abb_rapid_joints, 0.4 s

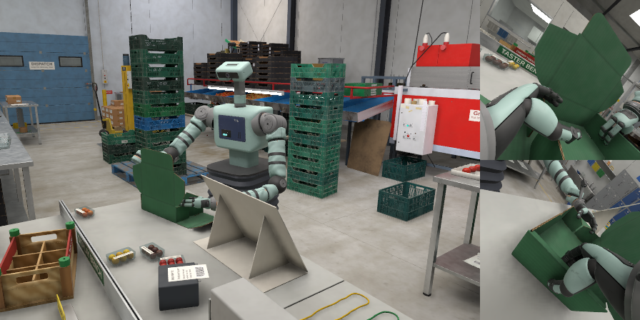R joints 44 19 -18 71 96 -106 -29, 515 -110 42, 0 -4 -100, 2 100 -4, 20, tips 13 24 103, 17 56 105, 3 57 104. L joints 15 20 -14 83 120 -38 2, 514 99 75, 10 -99 -11, -99 -9 -11, 57, tips 16 -5 105, 18 -74 105, 5 -75 105. Torso joints 320. Base. Camera 1588 1293 655, -75 -62 -24, -64 77 1
T_ROB_R: MoveAbsJ [43.8,19.1,-18.4,71.0,95.9,-106.3,-29.0], vmax, fine, tool0;
T_ROB_R: g_MoveTo 19.5;
T_ROB_R: Set_thumb [13.1,24.3,103.4];
T_ROB_R: Set_index [17.3,55.8,104.5];
T_ROB_R: Set_middle [3.3,57.1,104.2];
T_ROB_L: MoveAbsJ [14.9,19.5,-13.9,82.5,120.0,-37.7,1.8], vmax, fine, tool0;
T_ROB_L: g_MoveTo 57.0;
T_ROB_L: Set_thumb [16.5,-5.3,104.9];
T_ROB_L: Set_index [17.8,-74.3,105.4];
T_ROB_L: Set_middle [5.4,-75.4,105.2];
Set_torso [319.7];
Set_base [0.0,0.0,0.0];

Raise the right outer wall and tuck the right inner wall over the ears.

T_ROB_R: MoveAbsJ [47.0,19.3,-23.7,70.9,92.1,-109.9,-22.2], vmax, fine, tool0;
T_ROB_R: g_MoveTo 4.5;
T_ROB_R: Set_thumb [15.1,42.7,97.6];
T_ROB_R: Set_index [17.5,42.7,101.5];
T_ROB_R: Set_middle [3.3,50.9,102.3];
T_ROB_L: MoveAbsJ [14.9,18.9,-13.5,81.4,120.8,-38.4,1.0], vmax, fine, tool0;
T_ROB_L: g_MoveTo 56.7;
T_ROB_L: Set_thumb [12.9,-4.8,104.7];
T_ROB_L: Set_index [17.8,-74.5,105.4];
T_ROB_L: Set_middle [3.3,-75.0,105.3];
Set_base [0.0,0.1,0.0];
